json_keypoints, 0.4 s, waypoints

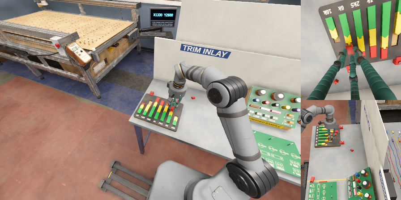R 503 214 46, -1 0 -100, -49 87 1, 27. Base. Camera 12 196 673, 60 23 -77, 35 -94 0
{"arm": {"points": [504.5, 213.9, 166.1, 514.5, 194.0, 45.9, 491.7, 234.8, 46.3]}, "base": [0.0, 0.0, 0.000]}

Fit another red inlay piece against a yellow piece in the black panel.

{"arm": {"points": [503.6, 213.6, 157.1, 514.1, 195.4, 37.0, 492.3, 233.6, 37.3]}, "base": [0.0, 0.1, 0.000]}
